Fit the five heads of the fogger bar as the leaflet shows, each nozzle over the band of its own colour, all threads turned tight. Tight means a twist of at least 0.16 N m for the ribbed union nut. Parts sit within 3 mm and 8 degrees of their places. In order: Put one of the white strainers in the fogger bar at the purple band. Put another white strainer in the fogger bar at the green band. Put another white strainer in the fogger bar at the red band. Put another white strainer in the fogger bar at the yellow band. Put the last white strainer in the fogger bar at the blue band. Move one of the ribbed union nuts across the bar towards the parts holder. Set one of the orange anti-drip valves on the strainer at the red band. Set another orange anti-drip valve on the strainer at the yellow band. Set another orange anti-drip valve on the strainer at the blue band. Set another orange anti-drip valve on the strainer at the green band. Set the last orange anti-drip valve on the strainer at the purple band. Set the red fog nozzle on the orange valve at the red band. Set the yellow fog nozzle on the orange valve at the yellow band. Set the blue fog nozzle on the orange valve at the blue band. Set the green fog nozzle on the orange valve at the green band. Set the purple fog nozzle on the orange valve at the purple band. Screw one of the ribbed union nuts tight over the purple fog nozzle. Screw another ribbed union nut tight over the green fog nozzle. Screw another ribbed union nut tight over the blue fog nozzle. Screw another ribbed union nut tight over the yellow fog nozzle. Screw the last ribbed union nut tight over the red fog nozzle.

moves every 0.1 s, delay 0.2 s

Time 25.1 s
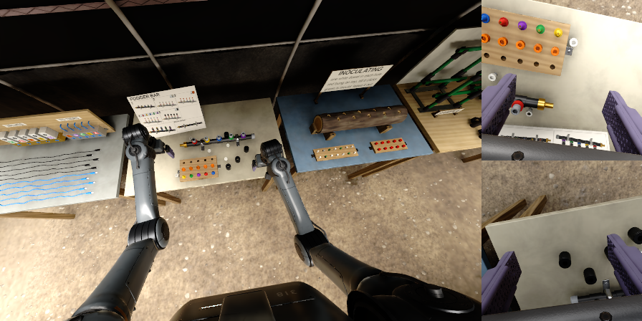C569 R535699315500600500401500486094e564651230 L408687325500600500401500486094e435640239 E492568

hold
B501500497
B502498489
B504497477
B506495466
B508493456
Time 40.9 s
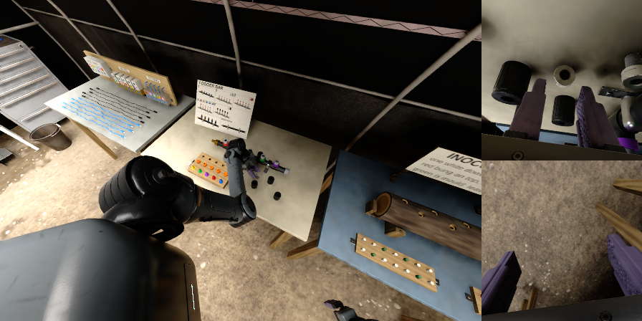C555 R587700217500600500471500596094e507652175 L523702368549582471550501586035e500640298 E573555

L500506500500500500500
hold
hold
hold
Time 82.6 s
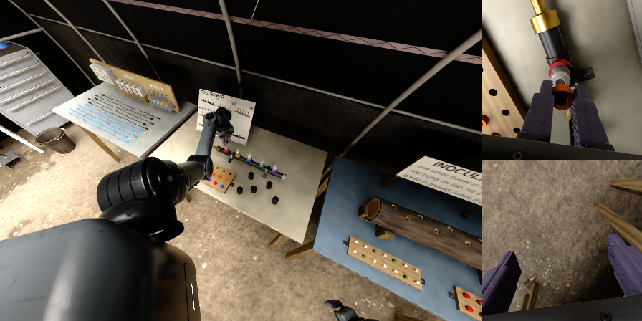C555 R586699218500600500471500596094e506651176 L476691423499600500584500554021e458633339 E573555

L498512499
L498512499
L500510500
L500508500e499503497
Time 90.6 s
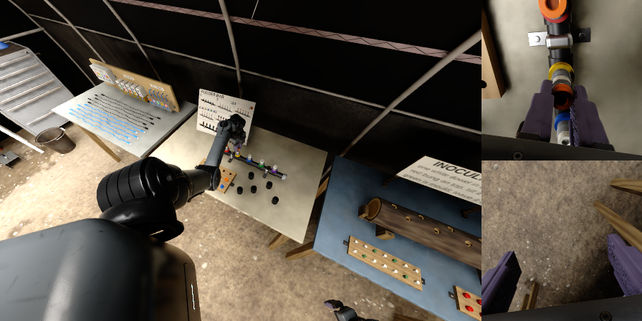C555 R586699218500600500471500596094e506651176 L494695413500600500567500574021e465638331 E573555

hold
hold
L499504498
hold
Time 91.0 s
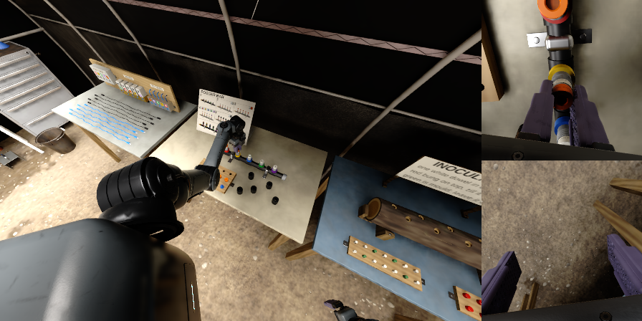C555 R586699218500600500471500596094e506651176 L494697413500600500567500574021e465638331 E573555

L499505498
L499510496
L498515494
L498516493
L498512493
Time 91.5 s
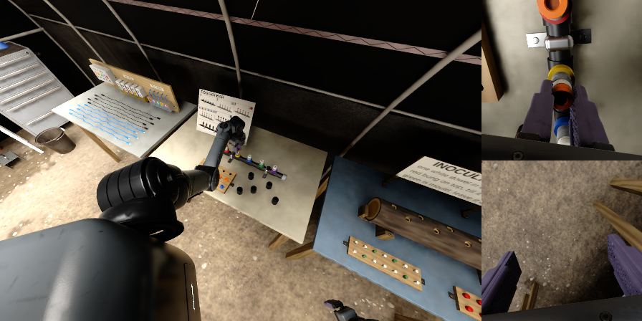C555 R586699219500600500471500596094e506651176 L494698413500600501567499574022e464639330 E573555

L499507496
L500502498
L500501499
hold
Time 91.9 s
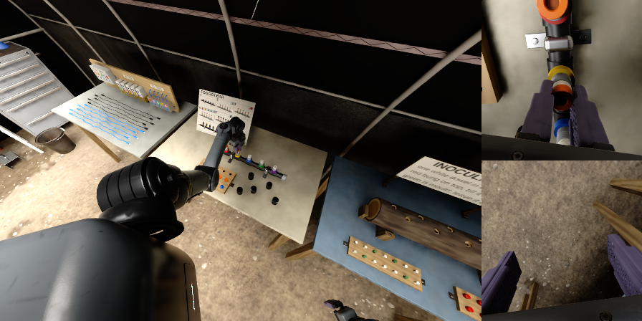C555 R586699218500600500471500596094e506651176 L494698413500600500567500574021e464639330 E573555

hold
L500501499500500500514
hold
hold
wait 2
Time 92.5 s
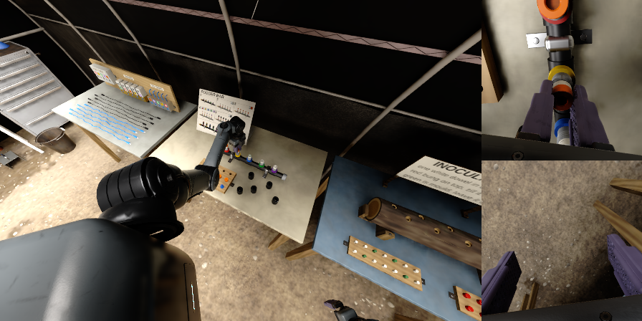C555 R586699218500600500471500596094e506650176 L494698413500600500568500574022e465638331 E573555

hold
L500497501
L499487500
L497477497
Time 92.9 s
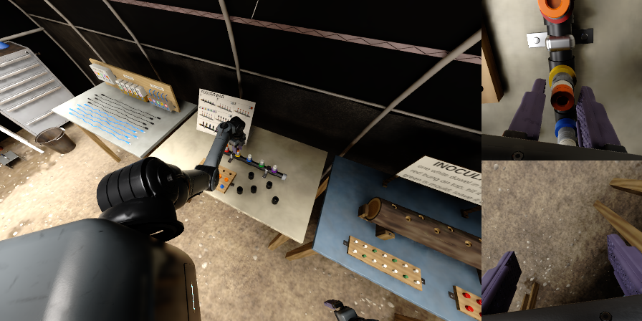C555 R586699218500600500471500596094e506650176 L494698413500600500568500574035e465638331 E573555

L489476490
L478480481
L469492474
L464503470
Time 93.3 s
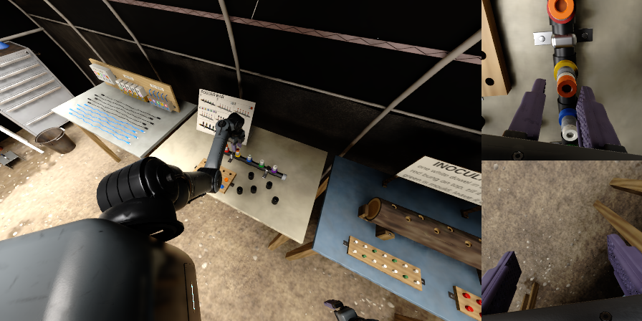C555 R586699218500600500471500596094e506651176 L490688410500600500568500574035e469641324 E573555

L463510469
L464515470
L466519471
L467522472
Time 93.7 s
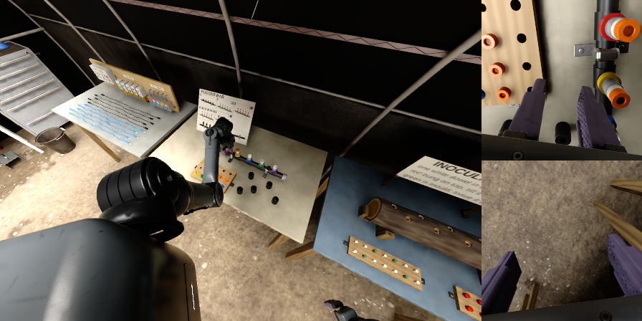C555 R586699218500600500471500596094e506651176 L475690396500600500567500574035e468647310 E573555

L469525474
L472528477
L480526483
L489522490
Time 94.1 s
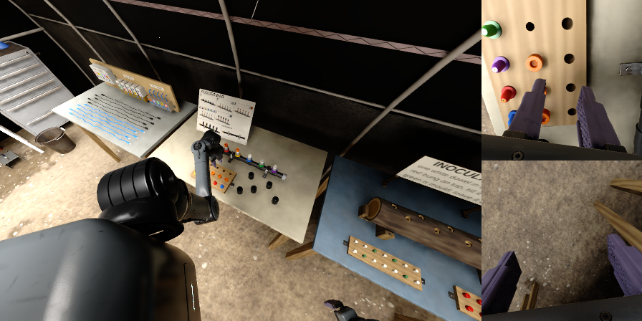C555 R586699218500600500471500596094e506651176 L461700384500600500568500574035e463651298 E573555

L496512497
hold
L500500500
L500500500
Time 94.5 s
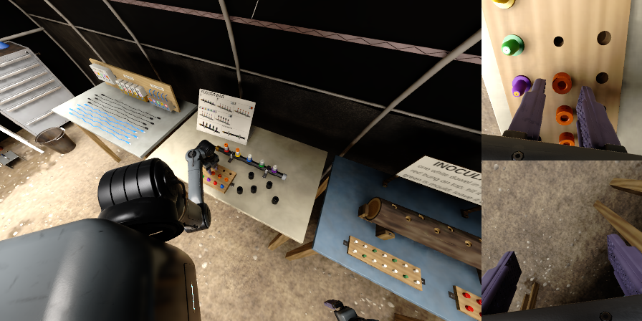C555 R586699218500600500471500596094e506650176 L456708380500600500567500574035e458652296 E573555

L500502500
L501510501
L500518501
L499517500
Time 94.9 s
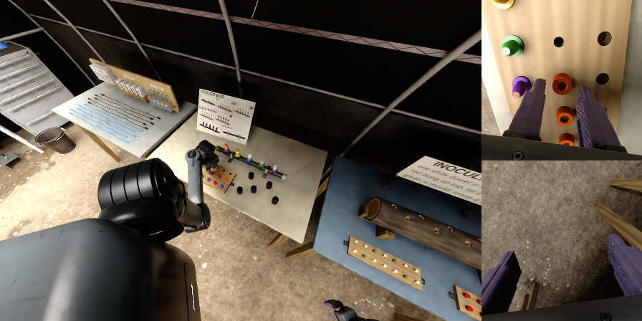C555 R586699218500600500471500596094e506651176 L456709380500600500567500574035e456652296 E573555

L499511499
L501505500
L500502500
hold
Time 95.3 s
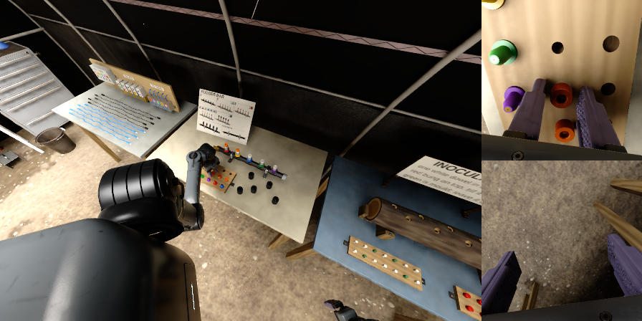C555 R586699218500600500471500596094e506650176 L456715380500600500567500574035e451652296 E573555

L500500500500500500465
hold
hold
hold
hold
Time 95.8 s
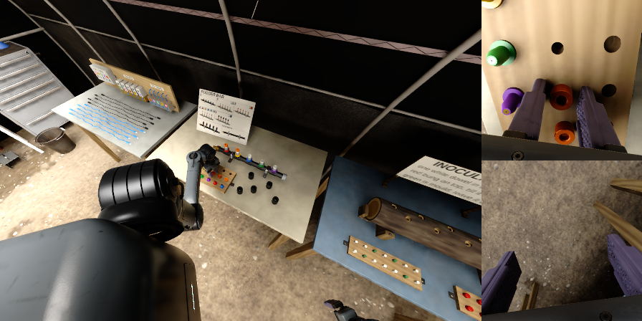C555 R586699218500600500471500596094e506651176 L456715380500600500567500574035e451652296 E573555

hold
L500497500
L501485501
L505472502
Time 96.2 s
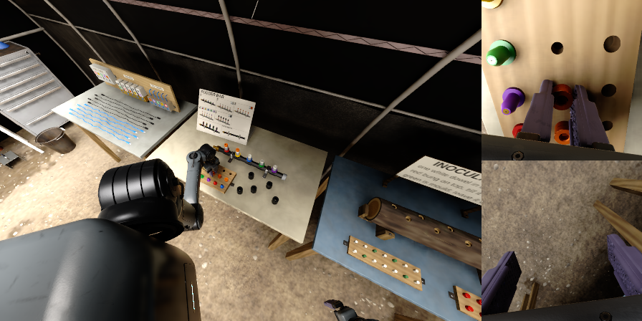C555 R586699218500600500471500596094e506651176 L456715380500600500567500574021e452652296 E573555

L517465506
L529463511
L538468516
L544475518
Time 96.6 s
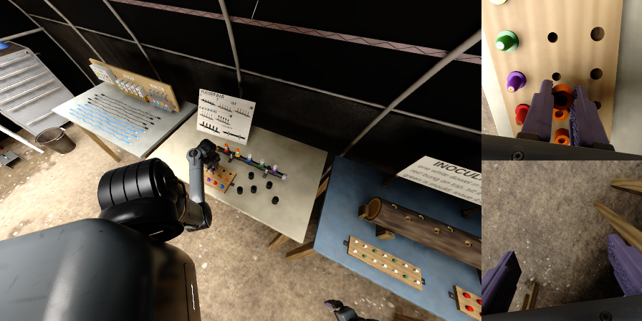C555 R586699218500600500471500596094e506651176 L461703382500600500567500574021e464651299 E573555

L547482518
L548486519
L549489519
L550491519
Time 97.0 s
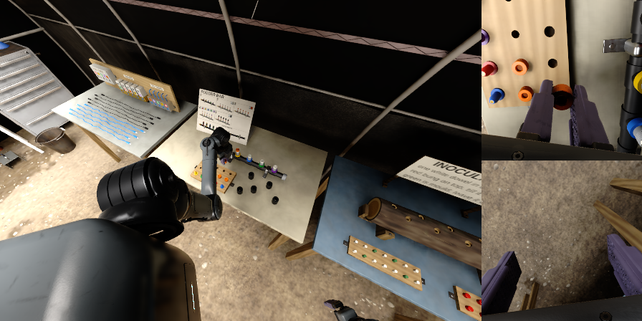C555 R586699218500600500471500596094e506651176 L481692390499600500568501574021e470648308 E573555

L550495519
L548498519
L539503516
L528507511
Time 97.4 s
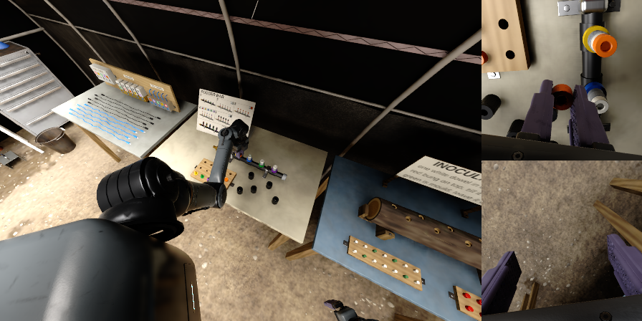C555 R586699218500600500471500596094e506651176 L503689399499600500567501574021e473642320 E573555

L514506505
L504503501
hold
hold
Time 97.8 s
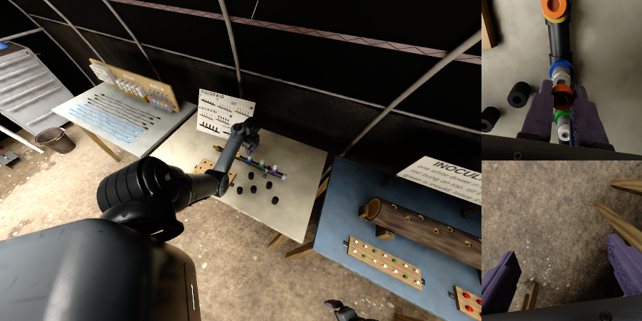C555 R586699218500600500471500596094e506651176 L513691403500600500567500574021e474639326 E573555

L499506499
L499511499
L499512499
L500509500
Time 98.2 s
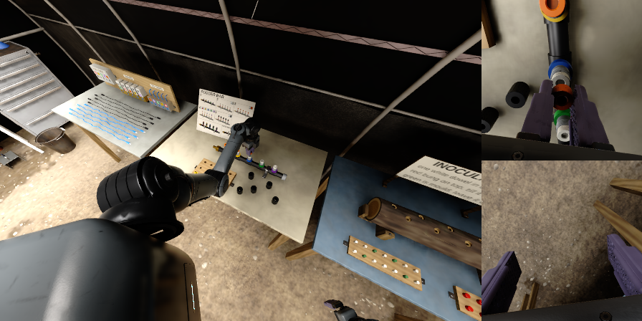C555 R586699218500600500471500596094e506651176 L513693403500600500567500574021e473640326 E573555

L500507500
L499506499
L499505499
hold
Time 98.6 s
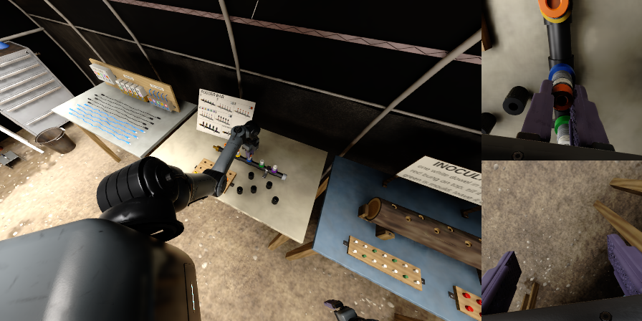C555 R586699218500600500471500596094e506650176 L513696403500600500567500574021e472640326 E573555

hold
L498510496
L497515494
L497514493
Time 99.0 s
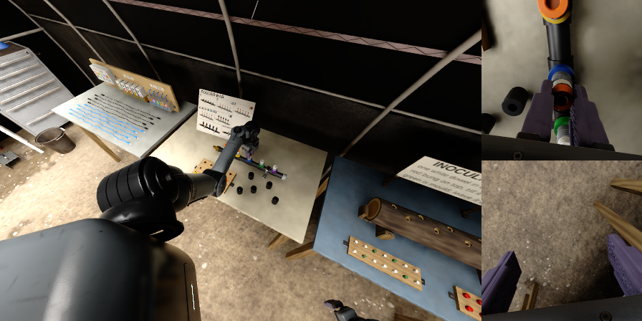C555 R586699219500600500471500596094e506651176 L513697403500600500567500574021e471640326 E573555

L497512494
L498507496
L500502498
L500501499
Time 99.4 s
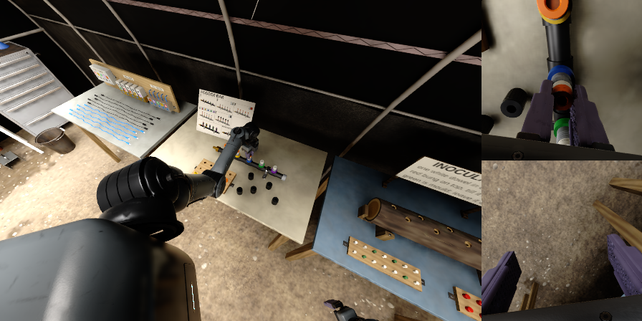C555 R585701216500600500471500596094e505652174 L513699401500600501568499574021e471642324 E573555

hold
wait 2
L500501500500500500514
hold
hold
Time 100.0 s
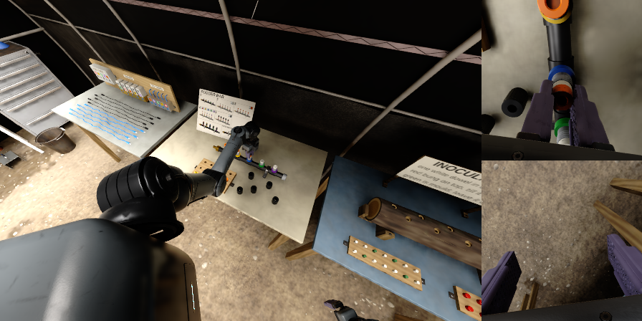C555 R586699218500600500471500596094e506650176 L513697403500600500567500574021e471640326 E573555

hold
hold
hold
L499493499
L498481499
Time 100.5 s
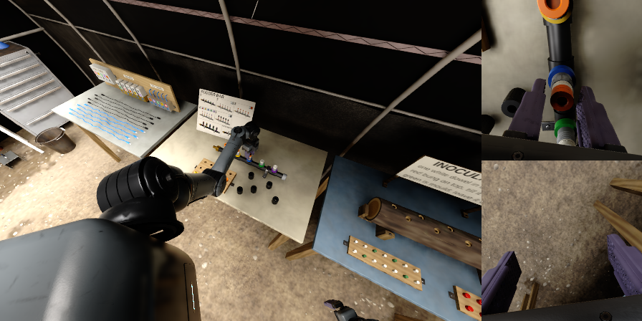C555 R586699218500600500471500596094e506650176 L513698403500600500567500574035e471640326 E573555

L491475494
L478476487
L466486480
L459498475
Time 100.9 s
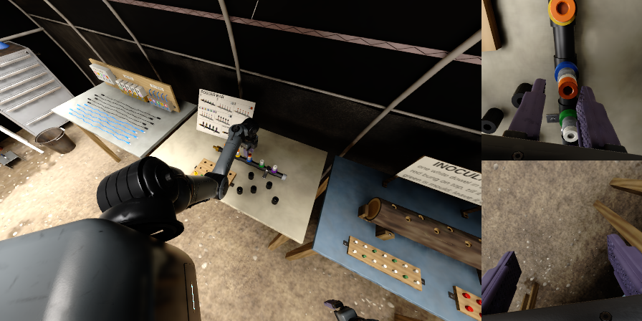C555 R586699218500600500471500596094e506651176 L508688400500600500567499574035e474642320 E573555

L457506474
L457512474
L458517475
L459520476
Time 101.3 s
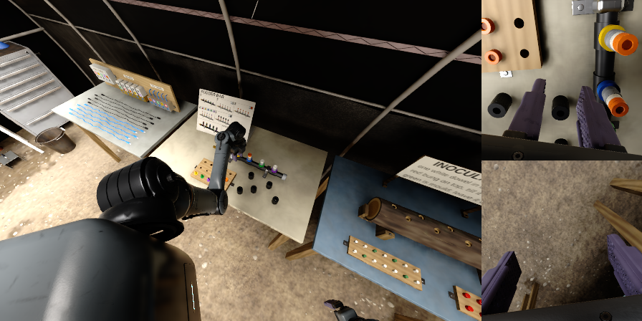C555 R586699218500600500471500596094e506650176 L490690389500600500567499574035e473648306 E573555

L461523477
L464527478
L470527482
L480525488
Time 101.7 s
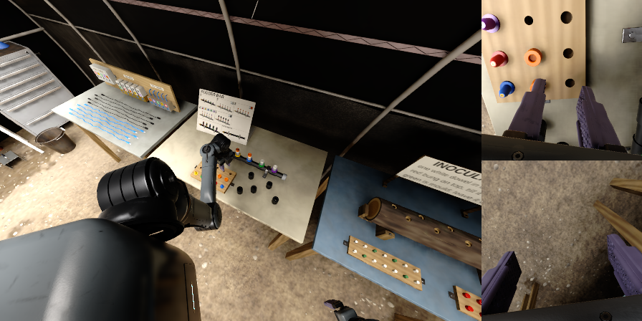C555 R586699218500600500471500596094e506650176 L472700378500600500567500574035e466651294 E573555

L490518495
L497508498
hold
hold
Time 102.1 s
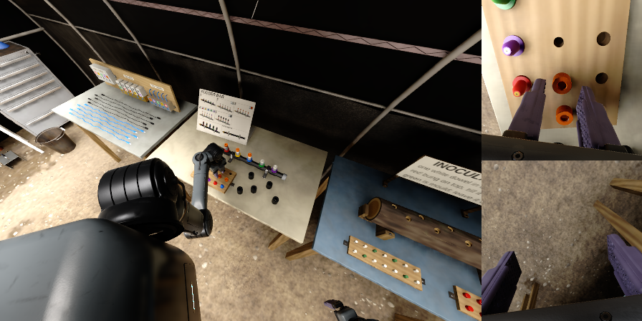C555 R586699218500600500471500596094e506650176 L467708375500600500567500574035e460652290 E573555

L500500500
L500505501
L500515501
L499519501
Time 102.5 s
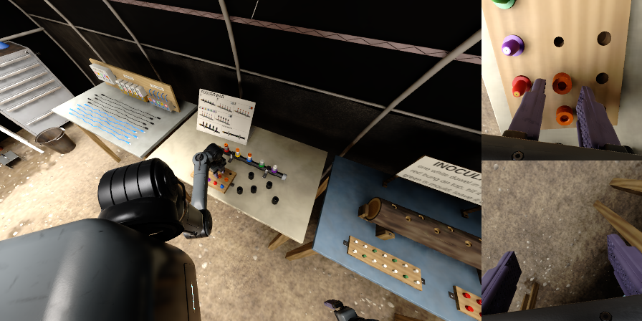C555 R586699218500600500471500596094e506651176 L467709375500600500567500574035e459652290 E573555

L499515500
L501508499
L501503499
L500501500
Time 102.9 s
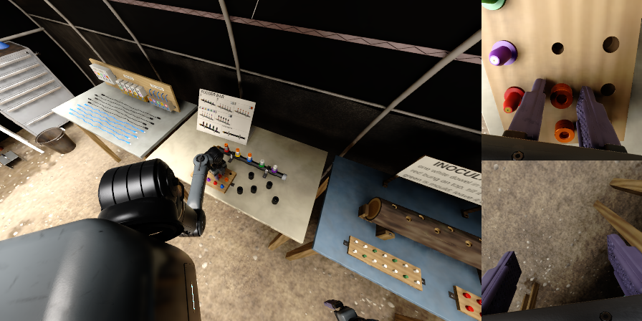C555 R586699218500600500471500596094e506650176 L467715375500600500567500574035e453652291 E573555

hold
L500500501499501500465
hold
L501499500500500500500
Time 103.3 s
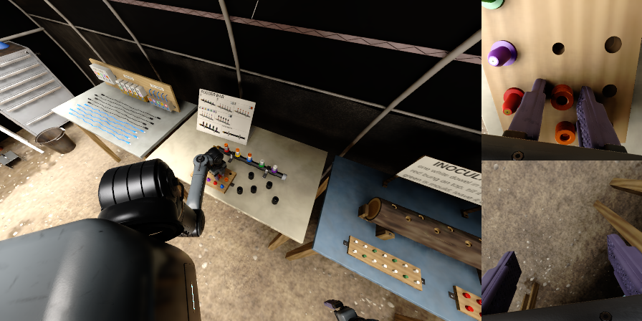C555 R586699218500600500471500596094e506651176 L466715375500600499568501574035e453652291 E573555

hold
hold
hold
L500493501
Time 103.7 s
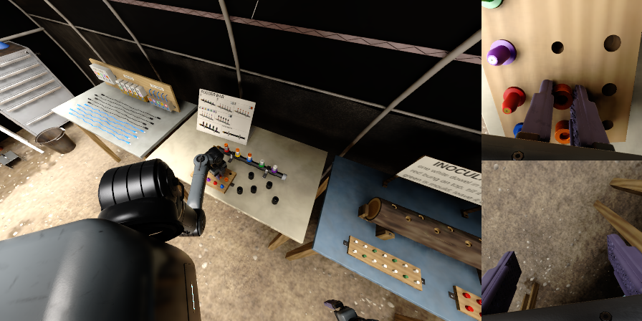C555 R586699218500600500471500596094e506651176 L467715375500600499568501574022e454652291 E573555

L501480501
L509470502
L521466505
L532467509
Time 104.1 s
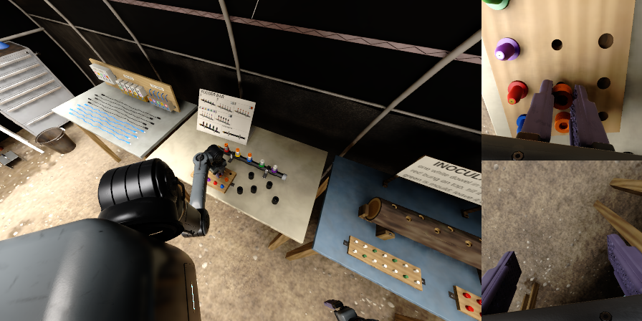C555 R586699218500600500471500596094e506650176 L468707375500600500568500573021e461652291 E573555

L540473512
L544479513
L546484512
L547487513
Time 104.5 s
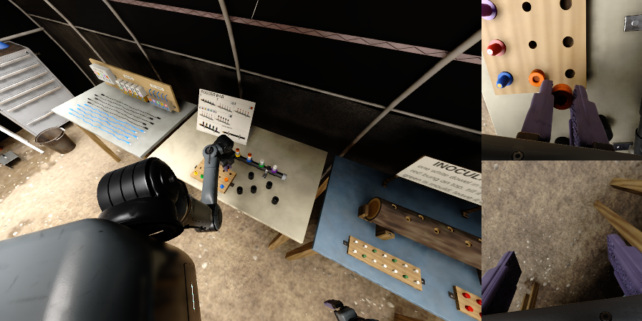C555 R586699218500600500471500596094e506651176 L485695380500600499568501573021e470650297 E573555

L548489513
L548491513
L549494513
L549496513
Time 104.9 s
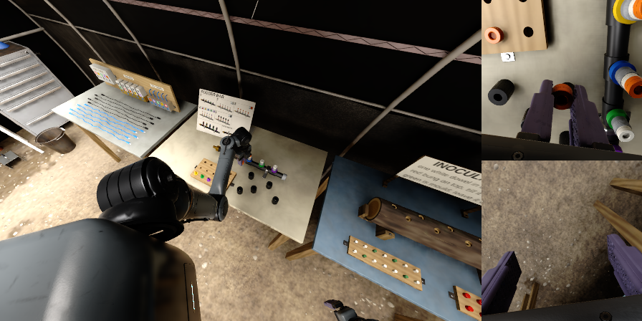C555 R586699218500600500471500596094e506651176 L506690386499600499568501573021e475647307 E573555

L548498513
L542502512
L532506509
L519507505
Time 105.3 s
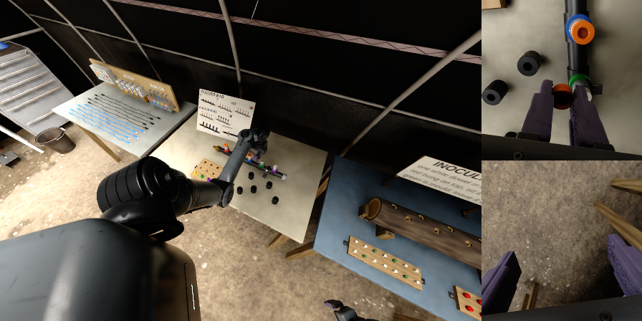C555 R586699218500600500471500596094e506651176 L527689392499600499568501574021e480641320 E573555

L508504501
hold
L500500500
hold
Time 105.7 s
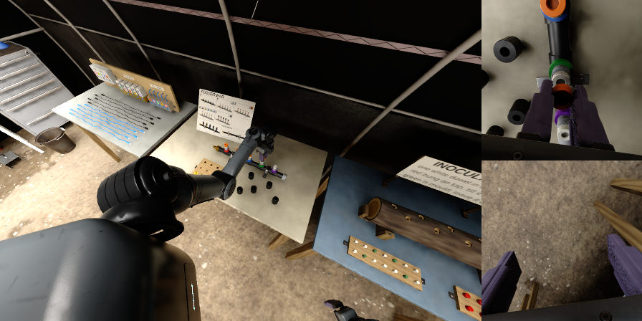C555 R586699218500600500471500596094e506651176 L532691393500600499568501574021e481638323 E573555

L499503500
L499509500
L499511499
L499510500
L500508500
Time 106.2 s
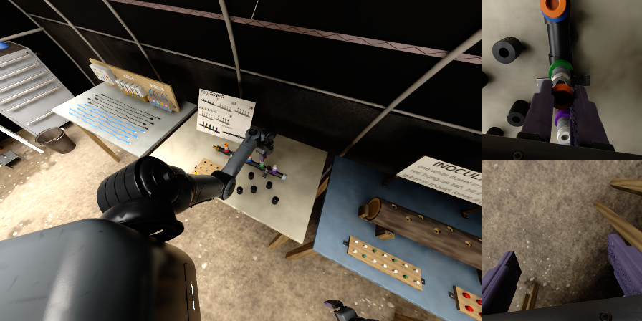C555 R586699218500600500471500596094e506651176 L532694393500600499568501573021e480639323 E573555

L500507499
L499505499
hold
hold
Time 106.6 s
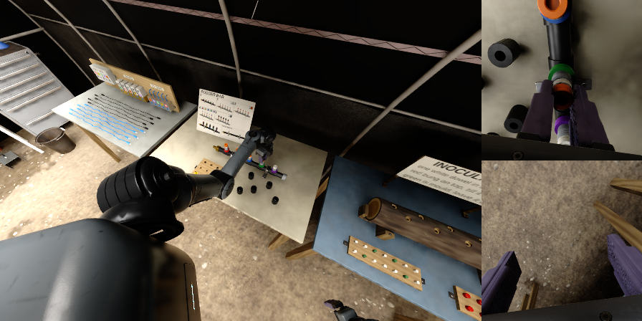C555 R586699218500600500471500596094e506650176 L532697393500600499568500574021e479639324 E573555

L497509496
L496514495
L496513495
L496512495
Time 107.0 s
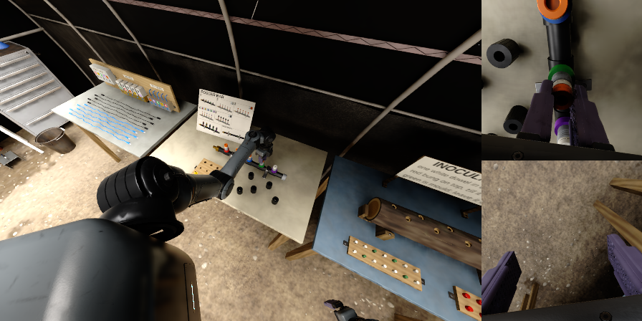C555 R586699219500600500471500596094e506650176 L532697393500600500568500574022e478639323 E573555

L498507497
L499502499
L500501500
hold
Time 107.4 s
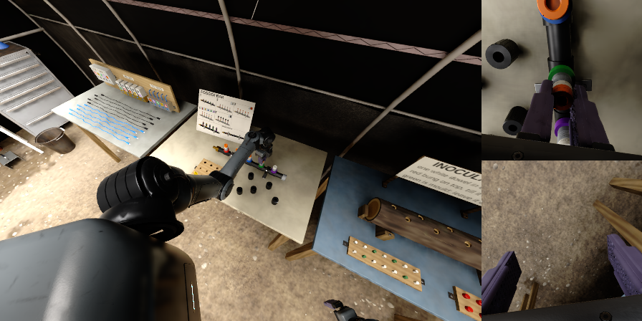C555 R586699218500600500471500596094e506651176 L531698393500600500568500574021e478639323 E573555

hold
hold
L499501499500500500514
hold
hold
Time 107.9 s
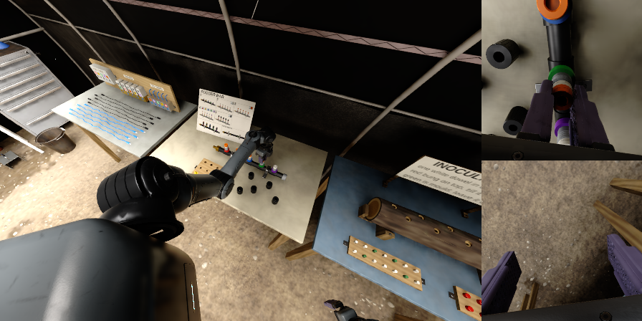C555 R586699218500600500471500596094e506650176 L532697393500600499568500574021e478639324 E573555

L500501500
hold
hold
L500497500
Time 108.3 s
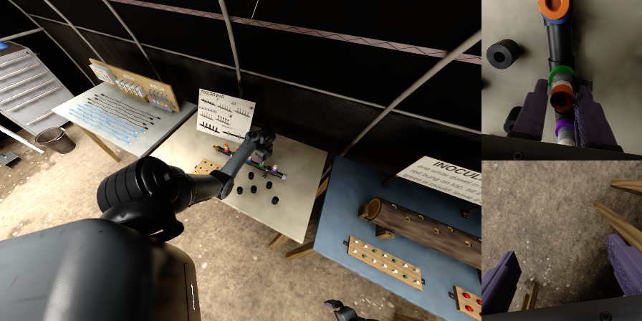C555 R586699218500600500471500596094e506651176 L531698393500600499568501574035e478639324 E573555

L498486499
L494475497
L481475492
L466482485
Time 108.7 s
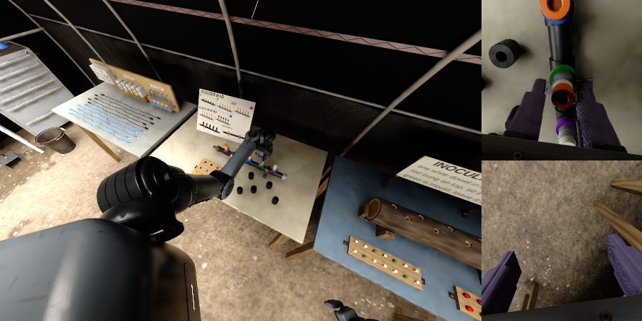C555 R586699218500600500471500596094e506650176 L531693393500600500568500574035e480640321 E573555

L455494480
L451503479
L450510479
L451514479
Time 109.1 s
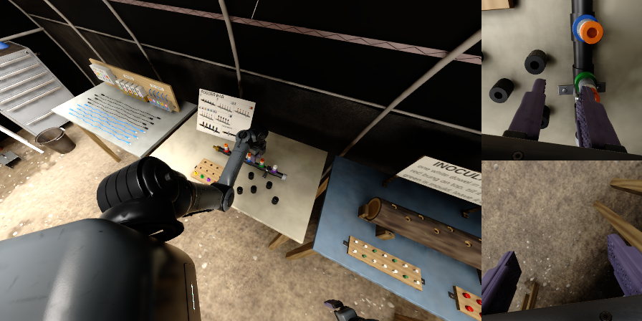C555 R586699218500600500471500596094e506651176 L515687386500600500568500574035e478646307 E573555

L452518479
L454521480
L456525481
L460528483
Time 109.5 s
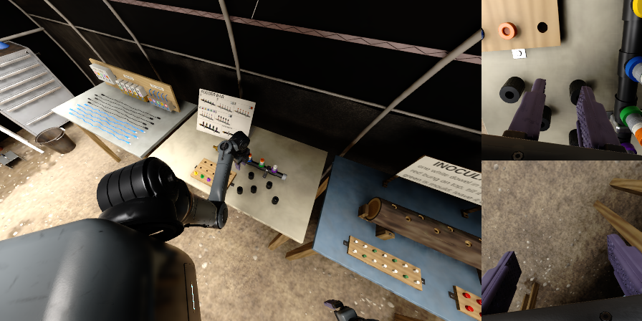C555 R586699218500600500471500596094e506650176 L494694376500600500568500574035e471650293 E573555

L470527488
L482524492
L492513497
L498504499
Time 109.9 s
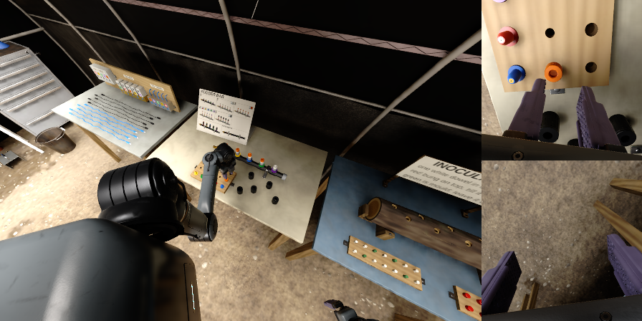C555 R585699218500600500471500596094e506650176 L478706370500600499568501573035e462652286 E573555

hold
hold
L501510501
L501519501
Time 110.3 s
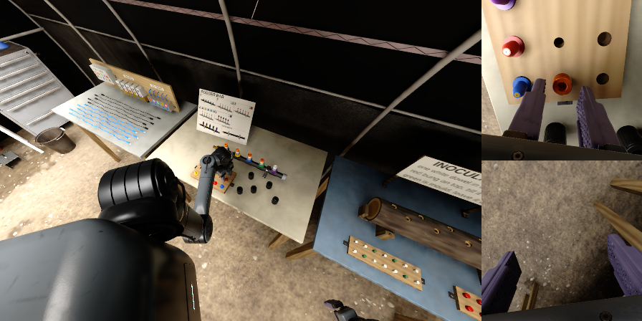C555 R586699218500600500471500596094e506651176 L477708369500600499568500574035e461652286 E573555

L499517500
L500511500501500500500
L501506500
hold
